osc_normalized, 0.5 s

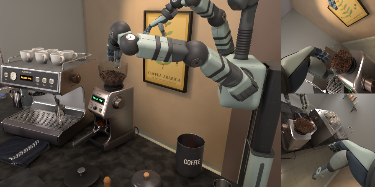R 467 52 475, 0 0 -100, 100 0 0, 81, tips 13 -10 103, 18 89 104, 3 90 105, -11 90 102. L 591 285 404, 19 -25 -95, -47 83 -31, 39, tips 12 -14 104, 18 -65 106, 4 -66 105, -10 -66 102. Camera 270 1164 613, 22 -91 -35, -97 -24 1

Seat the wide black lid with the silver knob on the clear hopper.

[-0.001, 0.003, 0.001, 0.000, 0.000, 0.000, -1.00, 0.000, 0.000, 0.000, 0.000, 0.000, 0.000, 0.000, 0.000, 0.000, 0.000, 0.000, 0.000, 0.142, 0.522, -0.463, 0.046, 0.079, 0.576, -0.13, 0.000, 0.000, 0.000, 0.000, 0.000, 0.000, 0.000, 0.000, 0.000, 0.000, 0.000, 0.000]
